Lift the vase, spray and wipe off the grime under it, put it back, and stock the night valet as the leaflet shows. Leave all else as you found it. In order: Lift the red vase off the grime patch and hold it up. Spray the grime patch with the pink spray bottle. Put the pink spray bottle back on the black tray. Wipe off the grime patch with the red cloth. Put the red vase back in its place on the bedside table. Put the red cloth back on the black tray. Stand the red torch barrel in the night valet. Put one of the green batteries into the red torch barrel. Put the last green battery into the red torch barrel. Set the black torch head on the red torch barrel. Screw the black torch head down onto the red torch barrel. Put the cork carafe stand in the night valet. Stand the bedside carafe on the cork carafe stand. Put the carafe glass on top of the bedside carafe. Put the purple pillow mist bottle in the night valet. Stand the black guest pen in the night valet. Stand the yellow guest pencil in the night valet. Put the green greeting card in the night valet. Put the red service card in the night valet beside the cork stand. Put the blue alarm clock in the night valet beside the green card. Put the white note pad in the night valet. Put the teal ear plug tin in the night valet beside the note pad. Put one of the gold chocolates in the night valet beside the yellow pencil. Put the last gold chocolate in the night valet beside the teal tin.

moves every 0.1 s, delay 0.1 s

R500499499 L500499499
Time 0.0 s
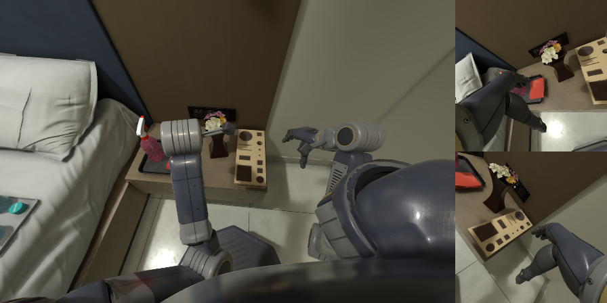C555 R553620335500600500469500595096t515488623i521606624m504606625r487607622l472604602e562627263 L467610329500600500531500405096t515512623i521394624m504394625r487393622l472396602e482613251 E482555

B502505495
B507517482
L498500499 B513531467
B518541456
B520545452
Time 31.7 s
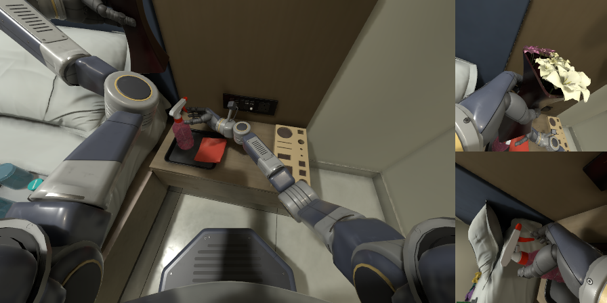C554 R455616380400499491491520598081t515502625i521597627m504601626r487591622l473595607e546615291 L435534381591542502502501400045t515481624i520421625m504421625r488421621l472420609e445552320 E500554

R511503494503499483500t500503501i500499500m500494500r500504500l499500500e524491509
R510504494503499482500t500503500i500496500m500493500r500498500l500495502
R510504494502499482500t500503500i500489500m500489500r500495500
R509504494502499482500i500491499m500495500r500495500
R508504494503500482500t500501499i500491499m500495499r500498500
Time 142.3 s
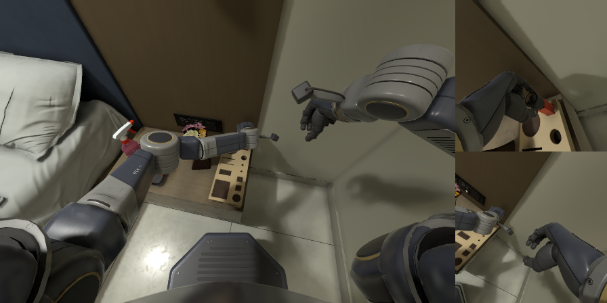C554 R547580326500600500514500599022t515528624i524566625m507566625r490540566l478540559e615550275 L518656385500598521496521402017t509475624i519431626m506455570r490458562l479459556e450586313 E500554

Lt501476496
Lt502475497i499522494
Li496522494
Lt495497500i504504500
Lt495500500i504500500
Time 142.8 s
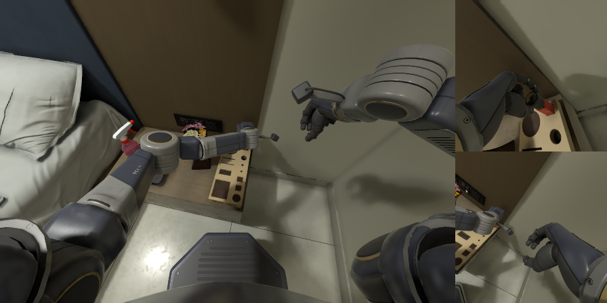C554 R547580326500600500514500599022t515528624i524566625m507566625r490540566l478540559e615550275 L518656385500598521496521402008t499469624i532437626m506455570r490458562l479459556e450586314 E500554

Lt496502500i503498500
Lt501505500i499495500
Lt509509500i491491500
Lt517510500i483491500
Lt519508499i482494500
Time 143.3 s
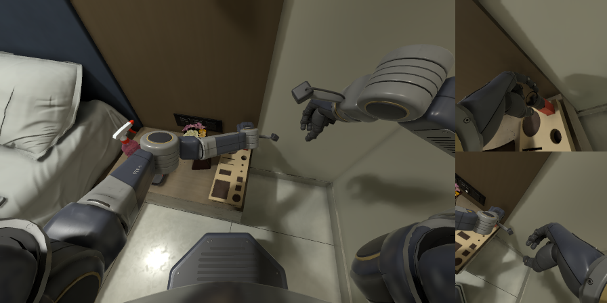C554 R547580326500600500514500599022t515528624i524566625m507566625r490540566l478540559e615550275 L518656385500598521496521402017t501475625i529430626m506455570r490458562l479459556e450586314 E500554

Lt513500499i488501499
Lt506489498i496512498
Lt502480496i502520496
Lt497480495i504521495
hold
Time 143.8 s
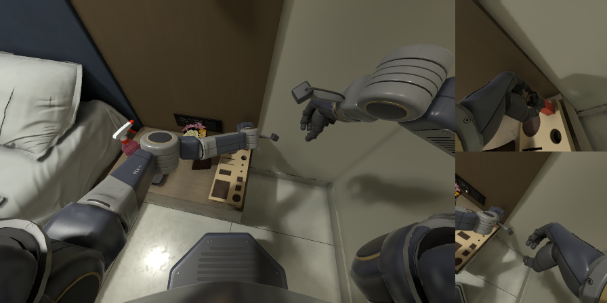C554 R547580326500600500514500599022t515528624i524566625m507566625r490540566l478540559e615550275 L518656385500598521496521402018t517476624i515430625m506455569r490458562l479459556e450586313 E500554

Lt496481495
Lt497480495i504521494
Lt497478495i504521493
Lt498477495i504522493
Lt499476496i502522494
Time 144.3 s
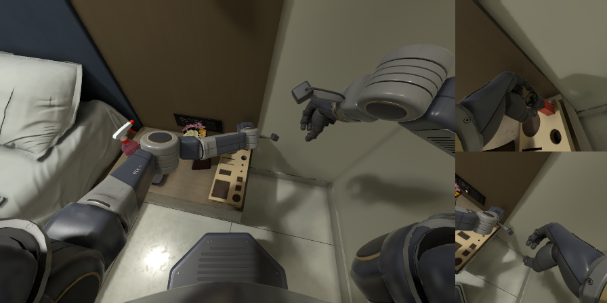C554 R547580326500600500514500599022t515528624i524566625m507566625r490540566l478540559e615550275 L518656385500598521496521402017t508475624i521432625m506455570r490458562l479459556e450586313 E500554

Lt502475496i501522494
Lt503476496i498522494
Lt495495500i504505500
Lt494500500i504501500
Lt495502500i504498500
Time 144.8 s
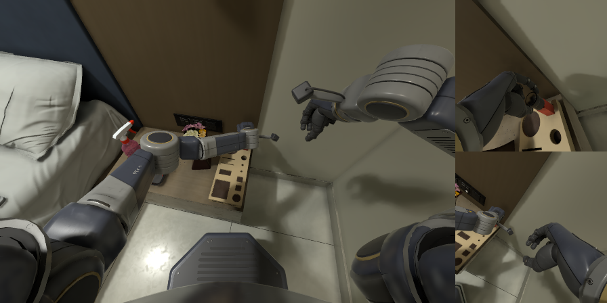C554 R547580326500600500514500599022t515528624i524566625m507566625r490540566l478540559e615550275 L518656385500598521496521402008t498469624i532437626m506455570r490458562l479459556e450586314 E500554

L499500500t499503499i502497499
Lt506507500i495493500
Lt515510500i486491500
Lt519509500i481492500
Lt515503500i485498500
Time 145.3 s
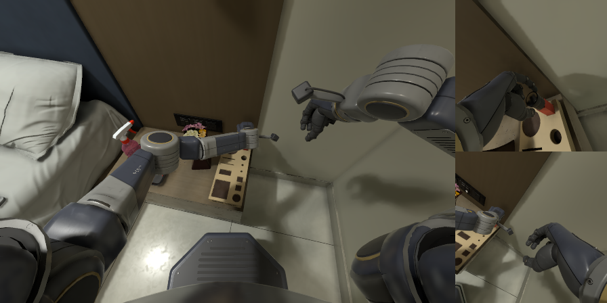C554 R547580326500600500514500599022t515528624i524566625m507566625r490540566l478540559e615550275 L518656385500598521496521402020t505477624i525429626m506455570r490458562l479459556e450586313 E500554

Lt508493499i493507499
Lt503483497i500517497
Lt502479495i503521495
Lt497481495i503521495
Li504520494
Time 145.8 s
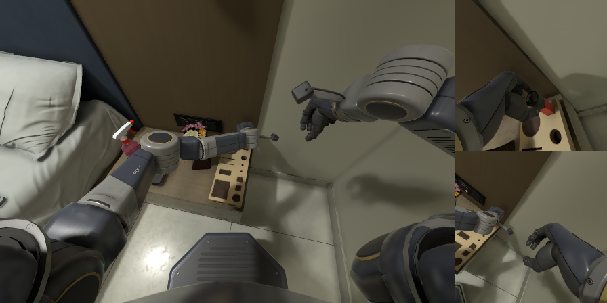C554 R547580326500600500514500599022t515528624i524566625m507566625r490540566l478540559e615550275 L518656385500598521496521402018t516476624i515430625m506455570r490458562l479459556e450586313 E500554

Lt496480495i504520494
Lt497479495i505521494
Lt498477495i505521494
Lt499476495i504522493
Lt501476496i501522494
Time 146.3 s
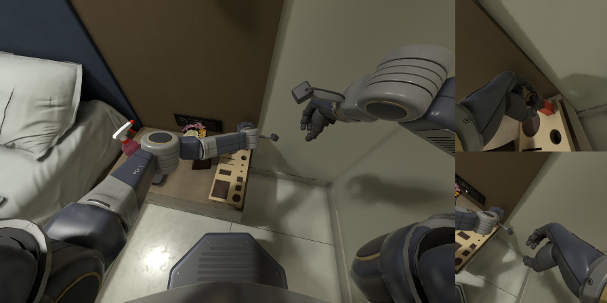C554 R547580326500600500514500599022t515528624i524566625m507566625r490540566l478540559e615550275 L518656385500598521496521402015t507474624i524432626m506455570r490458562l479459556e450586313 E500554

Lt503476496i498522493
Li495521494
Lt495498500i503503500
Lt494501500i503499500
Lt495503500i503497500
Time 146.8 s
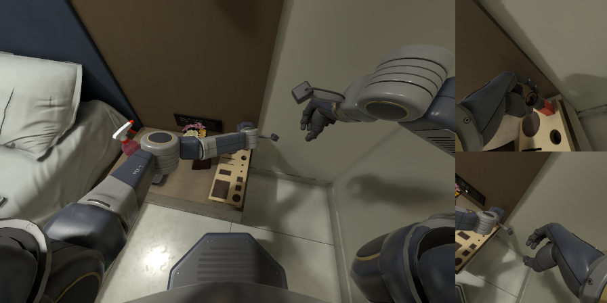C554 R547580326500600500514500599022t515528624i524566625m507566625r490540566l478540559e615550275 L518656385500598521496521402008t498469624i533438625m506455570r490458562l479459556e450586313 E500554

Lt502505500i498494500
Lt511509500i489491500
Lt519509500i482491500
Lt518507500i483494500
Lt512498499i490503499
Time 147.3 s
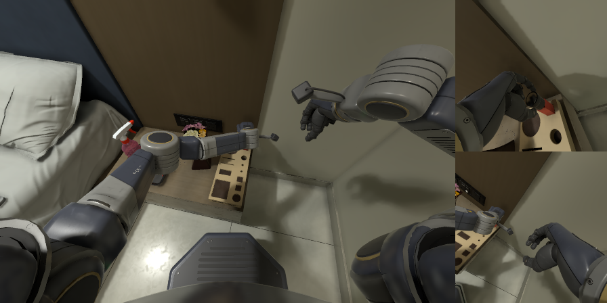C554 R547580326500600500514500599022t515528624i524566625m507566625r490540566l478540559e615550275 L518656385500598521496521402022t509478625i521427626m506455570r490458562l479459556e450586313 E500554

Lt505487497i498514497
Lt502479495i502521495
Lt497481495i503521495
Lt496481495
Lt496480495i504520495
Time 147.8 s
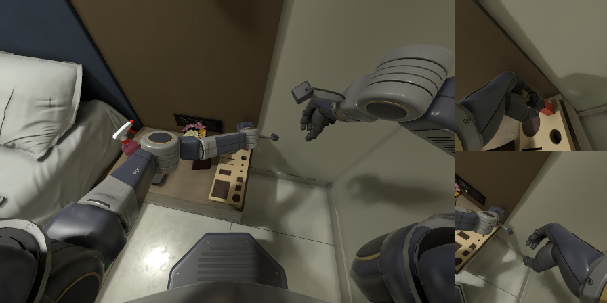C554 R547580326500600500514500599022t515528624i524566625m507566625r490540566l478540559e615550275 L518656385500598521496521402018t515476624i515431625m506455570r490458562l479459556e450586313 E500554

Lt497479495i505520494
Lt497478495i505521494
Lt498477495i504522493
Lt500476496i503522494
Lt501475496i500522494
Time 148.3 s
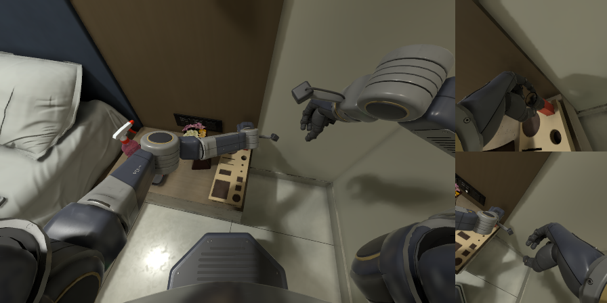C554 R547580326500600500514500599022t515528624i524566625m507566625r490540566l478540559e615550275 L518656385500598521496521402015t506474624i524433625m506455570r490458562l479459556e450586313 E500554

Li497522494
Lt495496500i504504500
Lt494499500i504501500
Lt494500500i504499500
Lt499503499i500496499
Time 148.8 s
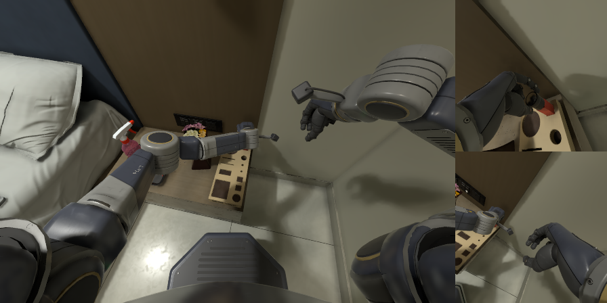C554 R547580326500600500514500599022t515528624i524566625m507566625r490540566l478540559e615550275 L518656385500598521496521402010t496471625i534437626m506455570r490458562l479459556e450586313 E500554

Lt508507500i493492500
Lt517510500i485491500
Lt520509500i482493500
Lt514502499i487500499
Lt507491498i494510498
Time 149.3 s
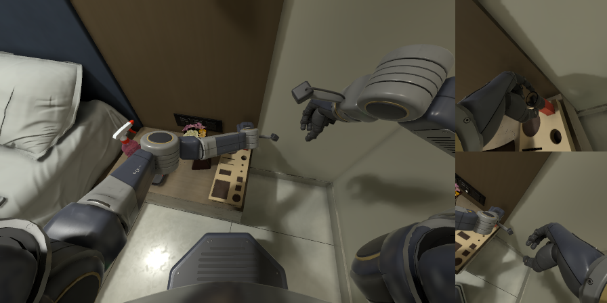C554 R547580326500600500514500599022t515528624i524566625m507566625r490540566l478540559e615550275 L518656385500598521496521402024t513480625i518426626m506455570r490458562l479459556e450586313 E500554

Lt502482496i500519497
Lt501479495i503521495
Lt497481495
Lt496480495i504520494
Lt496480495i505521494
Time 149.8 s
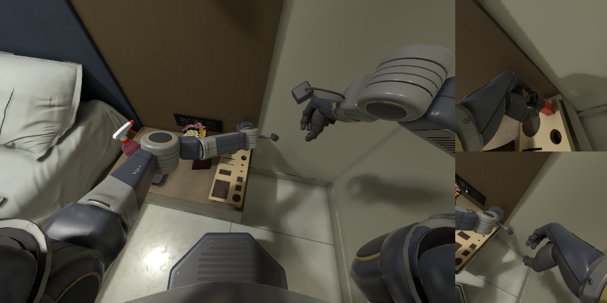C554 R547580326500600500514500599022t515528624i524566625m507566625r490540566l478540559e615550275 L518656385500598521496521402018t515476624i515430625m506455569r490458562l479459556e450586313 E500554

Lt496478495i505521494
Lt498477495i505522493
Lt499476495i503522493
Lt501475496i501523494
Lt503476497
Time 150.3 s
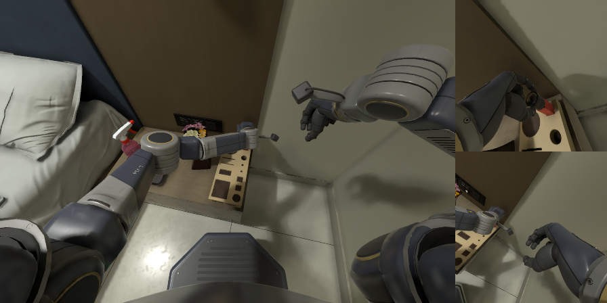C554 R547580326500600500514500599022t515528624i524566625m507566625r490540566l478540559e615550275 L518656385500598521496521402014t504473624i527433625m506455570r490458562l479459556e450586313 E500554

Lt505477497i495522494
Lt495498500i503502500
Lt494501500i504498500
Lt497503500i502496500
Lt504507500i496493500
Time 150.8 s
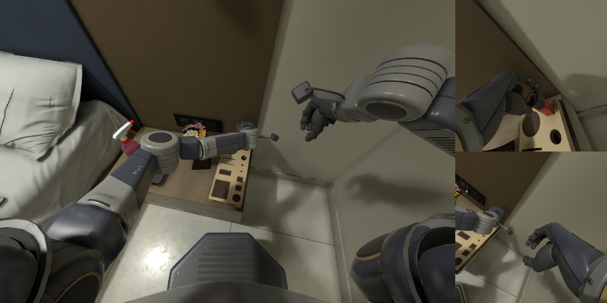C554 R547580326500600500514500599022t515528624i524566625m507566625r490540566l478540559e615550275 L518656385500598521496521402009t495470624i534437626m506455570r490458562l479459556e450586313 E500554

Lt513510500i487491500
Lt519509500i481492500
Lt517505499i484496500
Lt510496498i492505499
Lt504485497i499515497
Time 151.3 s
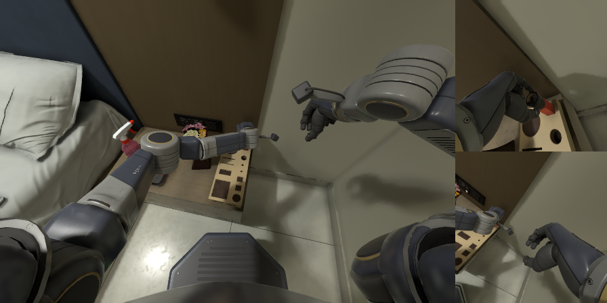C554 R547580326500600500514500599022t515528624i524566625m507566625r490540566l478540559e615550275 L518656385500598521496521402023t515479624i515427626m506455570r490458562l479459556e450586313 E500554

Lt502479495i503521495
Lt497481496i503521495
Lt496481495
Li504521494
Lt497479495i505521494
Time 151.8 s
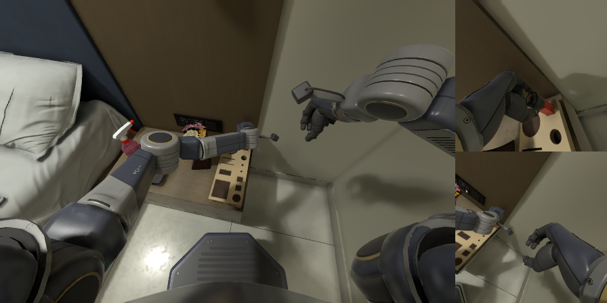C554 R547580326500600500514500599022t515528624i524566625m507566625r490540566l478540559e615550275 L518656385500598521496521402018t513476624i515431626m506455570r490458562l479459556e450586313 E500554

Lt497478495i505521493
Lt498476495i504522493
Lt500476496i502522494
Lt502475496i500522494
Li497522494
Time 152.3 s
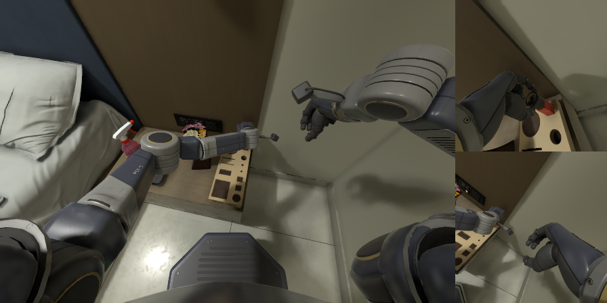C554 R547580326500600500514500599022t515528624i524566625m507566625r490540566l478540559e615550275 L518656385500598521496521402013t503472624i528434626m506455570r490458562l479459556e450586313 E500554

Lt495496500i504504500
Lt494500500i504500500
L499500499t495501500i503498500
Lt501505500i499495500
Lt510509500i492492500
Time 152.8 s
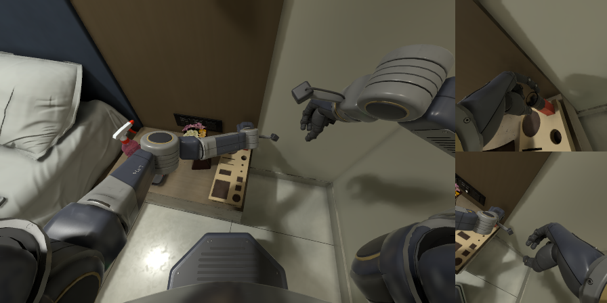C554 R547580326500600500514500599022t515528624i524566625m507566625r490540566l478540559e615550275 L518656385500598521496521402010t494471624i535436626m506455570r490458562l479459556e450586313 E500554

Lt518510500i484491500
Lt519507499i482494499
Lt513500499i488501499
Lt506489498i496512498
Lt502481496i501520496
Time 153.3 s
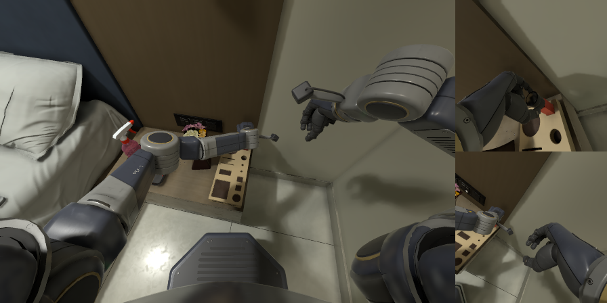C554 R547580326500600500514500599022t515528624i524566625m507566625r490540566l478540559e615550275 L518656385500598521496521402022t516479624i515428625m506455570r490458562l479459556e450586313 E500554

Lt497480495i503521495
Lt496481495
Lt496480495i504520494
Lt497479495i505521494
Lt497478495i505521494
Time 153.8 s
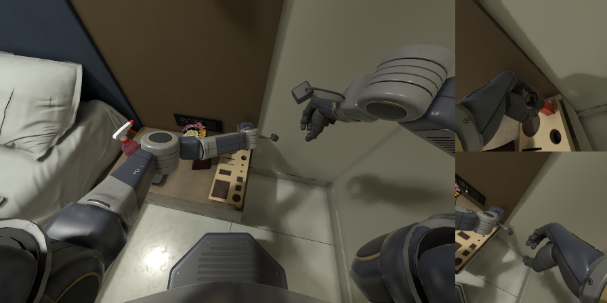C554 R547580326500600500514500599022t515528624i524566625m507566625r490540566l478540559e615550275 L518656385500598521496521402018t512476624i516431625m506455570r490458562l479459556e450586313 E500554

Lt498477495i505522493
Lt499476496i502522494
Lt501475496i500523494
Li497522494
Lt495495500i504505500
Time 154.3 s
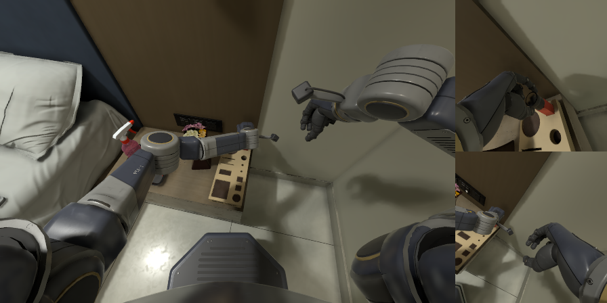C554 R547580326500600500514500599022t515528624i524566625m507566625r490540566l478540559e615550275 L518656385500598521496521402011t501471624i529435626m506455570r490458562l479459556e450586313 E500554

Lt495498500i504502500
Lt494500500i503499500
Lt498503499i501497499
Lt506507499i495493499
Lt515510500i486491500
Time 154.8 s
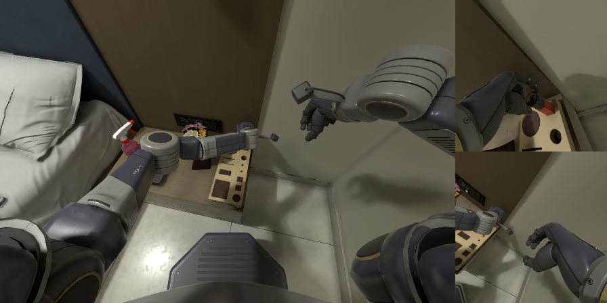C554 R547580326500600500514500599022t515528624i524566625m507566625r490540566l478540559e615550275 L518656385500598521496521402011t495471624i534435625m506455570r490458562l479459556e450586313 E500554

Lt520509500i482492500
Lt516504500i486498500
Lt509493499i494507499
Lt503483497i500517497
Lt501479495i502521495
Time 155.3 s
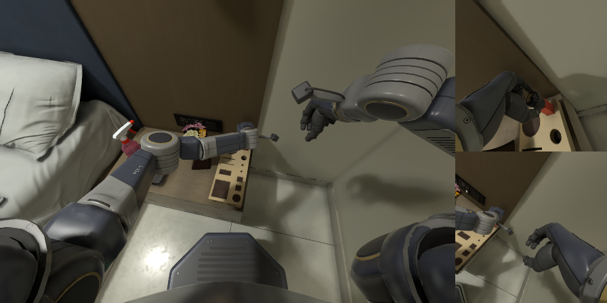C554 R547580326500600500514500599022t515528624i524566625m507566625r490540566l478540559e615550275 L518656385500598521496521402020t517477624i515429625m506455570r490458562l479459556e450586313 E500554

Lt496481495
Lt496481495i503520495
Lt496480495i505520494
Lt497479495i505521494
Lt498477495i505521494
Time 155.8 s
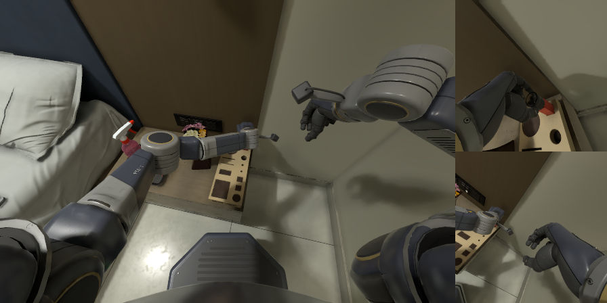C554 R547580326500600500514500599022t515528624i524566625m507566625r490540566l478540559e615550275 L518656385500598521496521402018t511476624i518431625m506455570r490458562l479459556e450586313 E500554

Lt499476496i503522494
Lt501476496i502522494
Lt502476496i498522494
Lt505476496i496522493
Lt495497500i504503500
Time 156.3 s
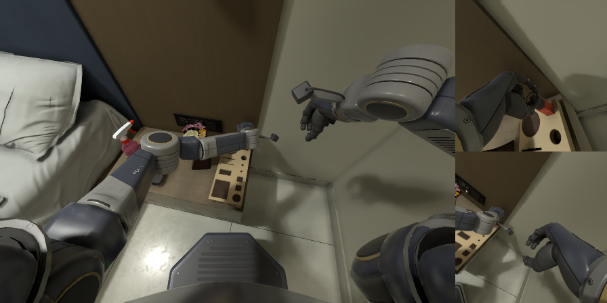C554 R547580326500600500514500599022t515528624i524566625m507566625r490540566l478540559e615550275 L518656385500598521496521402010t501471624i530436626m506455570r490458562l479459556e450586313 E500554

Lt494500500i504500500
Lt496502500i502497500
Lt502506500i498494500
Lt511509500i489491500
Lt518510500i482491500
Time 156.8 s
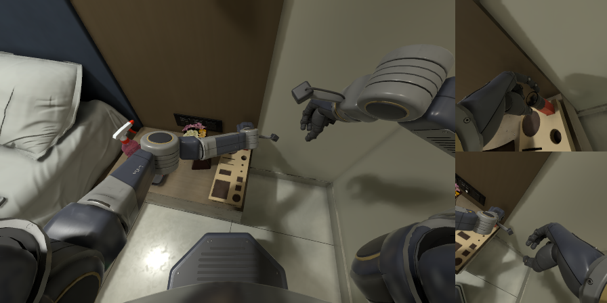C554 R547580326500600500514500599022t515528624i524566625m507566625r490540566l478540559e615550275 L518656385500598521496521402013t497472625i533434625m506455570r490458562l479459556e450586313 E500554

Lt518507499i483494500
Lt512498498i490503499
Lt505487497i498514498
Lt502480496i502521496
Lt496480496i503521495
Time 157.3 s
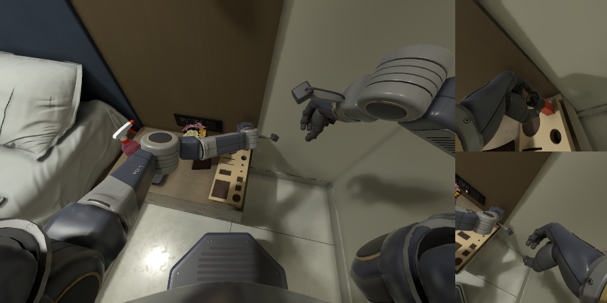C554 R547580326500600500514500599022t515528624i524566625m507566625r490540566l478540559e615550275 L518656385500598521496521402019t517477623i515430625m506455570r490458562l479459556e450586313 E500554

hold
Lt496480495i504521494
Lt497479495i505521494
Lt497478495i505522493
Lt498477495i504522493
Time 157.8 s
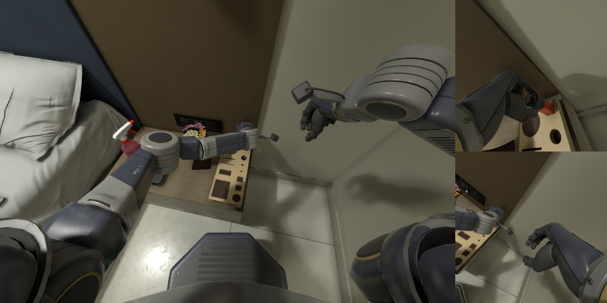C554 R547580326500600500514500599022t515528624i524566625m507566625r490540566l478540559e615550275 L518656385500598521496521402018t510475624i519430626m506455570r490458562l479459556e450586313 E500554

Lt500476495i502523493
Lt502475496i500523494
Li497523494
Lt495495500i504505500
Lt493498499i504501499
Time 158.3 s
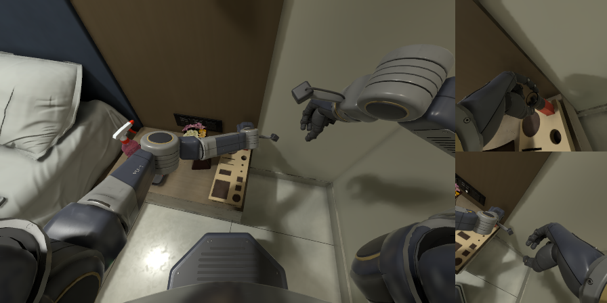C554 R547580326500600500514500599022t515528624i524566625m507566625r490540566l478540559e615550275 L518656385500598521496521402011t502471625i531436626m506455570r490458562l479459556e450586313 E500554

Lt492499499i503499499
L499500500t498502499i500497499
Lt508508500i493492500
Lt517510500i485491500
L500499499t519508500i481493500
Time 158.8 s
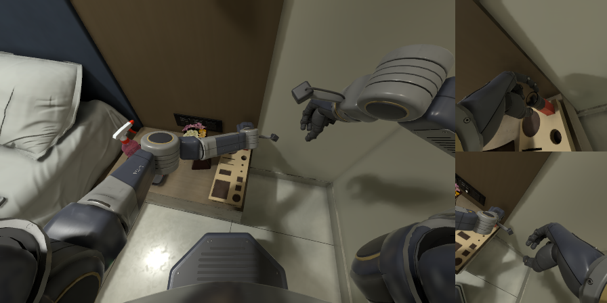C554 R547580326500600500514500599022t515528624i524566625m507566625r490540566l478540559e615550275 L518656385500598521496521402016t500474624i531431625m506455570r490458562l479459556e450586313 E500554

Lt514502500i487499500
Lt507491498i495509499
Lt503482496i501519496
Lt501479495i502521495
Lt497481495i503520495
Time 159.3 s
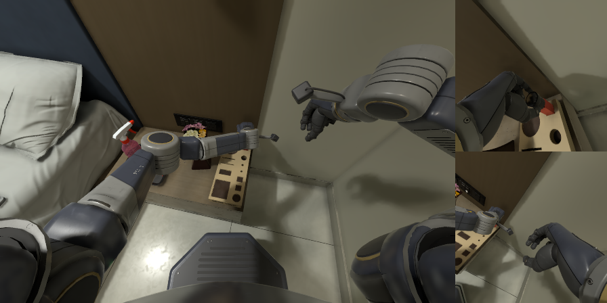C554 R547580326500600500514500599022t515528624i524566625m507566625r490540566l478540559e615550275 L518656385500598521496521402019t516476624i515430625m506455570r490458562l479459556e450586313 E500554

Lt496481495
Lt496480495i505521494
Lt496479495i505521494
Lt495477495i505522493
Lt495476496i504522494
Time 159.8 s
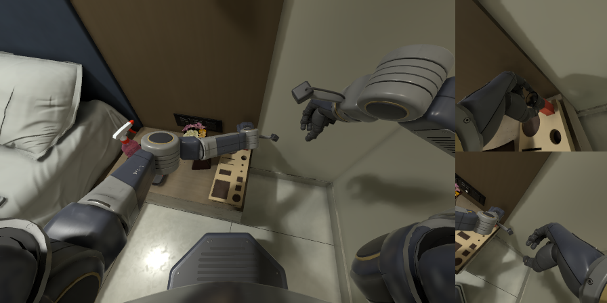C554 R547580326500600500514500599022t515528624i524566625m507566625r490540566l478540559e615550275 L518656385500598521496521402018t513476624i520431626m506455570r490458562l479459556e450586313 E500554

Lt496475496i502523494
Lt498475496i500524494
Lt499475495
Lt498483498i498516496
Lt493493498i501505498
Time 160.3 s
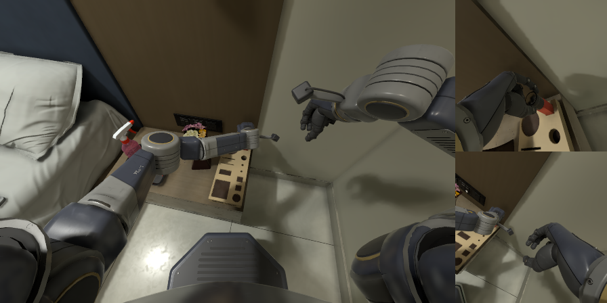C554 R547580326500600500514500599022t515528624i524566625m507566625r490540566l478540559e615550275 L519656385500598521497521402011t506472626i531437626m506455570r490458562l479459556e451586313 E500554

Lt489499498i504498500
Lt492503498i503495500
Lt501507499i497491500
L499499499500500500500t512510500i488490500
Lt517509500i483492500
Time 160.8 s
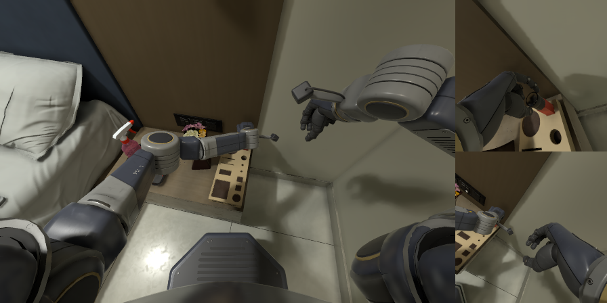C554 R547580326500600500514500599022t515528624i524566625m507566625r490540566l478540559e615550275 L518656385500598521496521402015t498473624i532433625m506455570r490458562l479459556e450586313 E500554

Lt499499500i501501500
Lt501500500i499500500m500501502r500501501l500500501
Lt506502500i495498500m500501504r500502504l500500502
Lm500501504
Lt507501500i494499500r499500502
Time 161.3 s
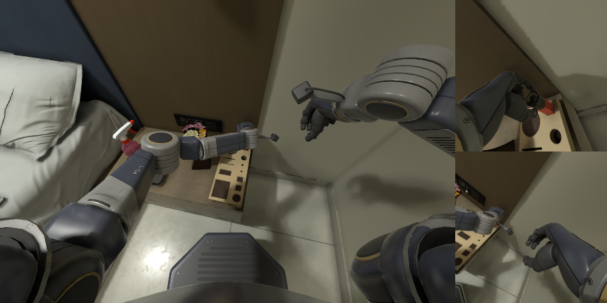C554 R547580326500600500514500599022t515528624i524566625m507566625r490540566l478540559e615550275 L518656385500598521496521402023t511479625i520427626m506456572r491460564l478459557e450586313 E500554

L497484497i497501500r500500501l501502502
L493464494
L482458488499500500500
L472464479497500500500e459486505
L466469475497499500500e457487502
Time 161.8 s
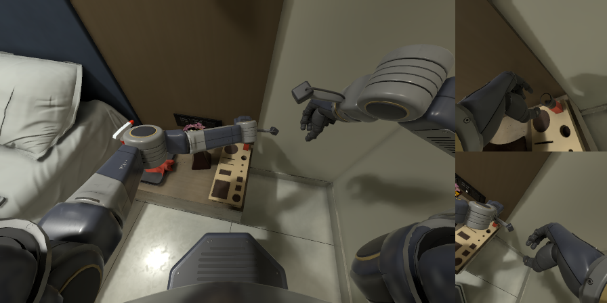C554 R547580326500600500514500599022t515528624i524566625m507566625r490540566l478540559e615550275 L513642381500598520496520402023t515479625i516427626m506456574r491460566l479461559e442583316 E500554

L465471474497499500500e458489498
L465472474496500500500e459490495
L465471474496500500500e461489493
L465471473e463488491
L465471473497500501500
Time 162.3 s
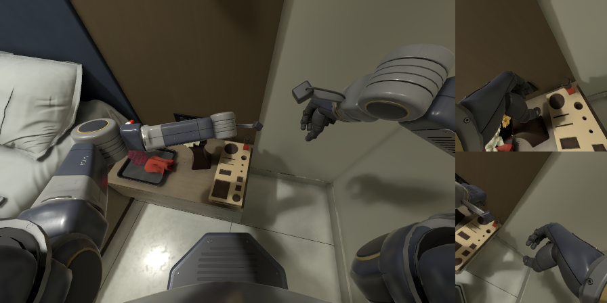C554 R547580326500600500514500599022t515528624i524566625m507566625r490540566l478540559e615550275 L494626367500599515497515401023t515479625i515427626m506456574r491460566l479461559e418576314 E500554

L465470474496500501500
L466470474496500500500
L466471474497500500500e468485483
L465471474497500500500e468485480
L465471474496499500500e469486478
